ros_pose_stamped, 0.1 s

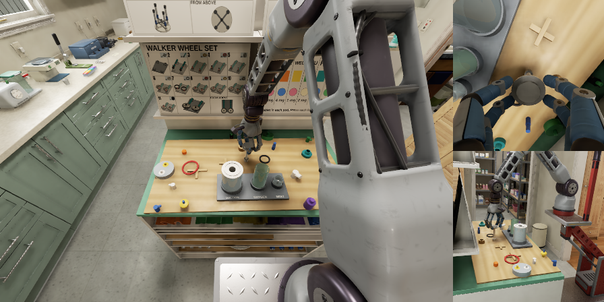R 742 92 116, -1 0 -100, 86 50 -1, 47, tips 18 -31 147, 18 31 147, -18 32 147, -18 -32 147. Base. Head 0 47. Camera 206 190 657, 68 0 -73, 0 -100 0
pose: {position: {x: 0.7422, y: 0.0920, z: 0.1157}, orientation: {x: -0.498, y: -0.867, z: 0.002, w: 0.002}}
gripper: {position: 0.0465}
thumb: {thumb_x: 0.0183, thumb_y: -0.0314, thumb_z: 0.1468}
index: {index_x: 0.0184, index_y: 0.0311, index_z: 0.1467}
middle: {middle_x: -0.0184, middle_y: 0.0317, middle_z: 0.1468}
ring: {ring_x: -0.0184, ring_y: -0.0319, ring_z: 0.1470}
base: {forward: 0.0000, left: 0.0000, turn_left: 0.000}
head: {pan: 0.002, tilt: 0.822}

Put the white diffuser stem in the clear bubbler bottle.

pose: {position: {x: 0.7421, y: 0.0920, z: 0.1157}, orientation: {x: -0.498, y: -0.867, z: 0.002, w: 0.002}}
gripper: {position: 0.0431}
thumb: {thumb_x: 0.0183, thumb_y: -0.0294, thumb_z: 0.1468}
index: {index_x: 0.0184, index_y: 0.0301, index_z: 0.1467}
middle: {middle_x: -0.0184, middle_y: 0.0297, middle_z: 0.1468}
ring: {ring_x: -0.0184, ring_y: -0.0299, ring_z: 0.1470}
